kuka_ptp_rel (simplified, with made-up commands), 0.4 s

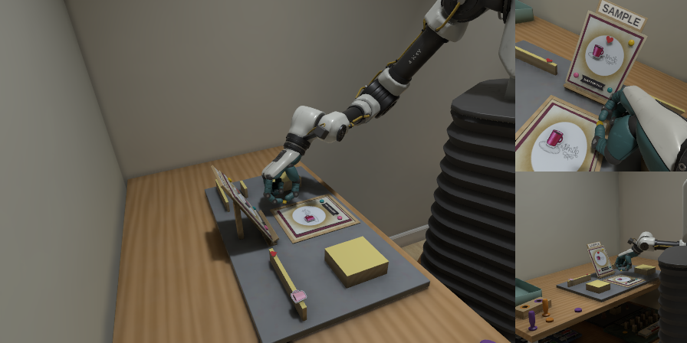R joints -7 38 105 28 -52 42, 452 -391 47, 16 28 -95, 91 -41 4, 1, tips 17 34 106, 19 56 109, 7 43 69, -10 41 61, -21 40 56. Torso joints 387. Base. Camera 917 70 484, -57 -68 -46, -73 68 -9

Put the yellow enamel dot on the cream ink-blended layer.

PTP_REL {A1 0.49, A2 -2.42, A3 -2.45, A4 -0.93, A5 1.46, A6 -2.16}
GRIP(0.2)
